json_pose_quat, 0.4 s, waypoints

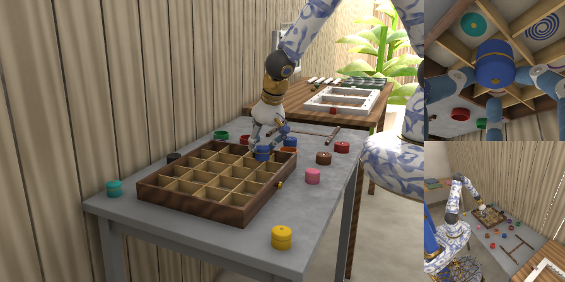R 496 -5 117, 20 -29 -94, 98 10 17, 39, tips 0 -29 146, 27 16 146, -19 11 144. Base. Camera 402 977 458, 22 -92 -32, -97 -23 -2
{"arm": {"position": [0.496, -0.005, 0.117], "rotation": [0.175, 0.670, 0.720, -0.042], "gripper": 0.039, "thumb": [0.000, -0.029, 0.146], "index": [0.027, 0.016, 0.146], "middle": [-0.019, 0.011, 0.144]}, "base": [0.000, 0.000, 0.000]}

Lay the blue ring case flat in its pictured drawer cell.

{"arm": {"position": [0.609, -0.053, 0.117], "rotation": [0.175, 0.703, 0.687, -0.047], "gripper": 0.023, "thumb": [0.000, -0.024, 0.144], "index": [0.020, 0.008, 0.144]}}
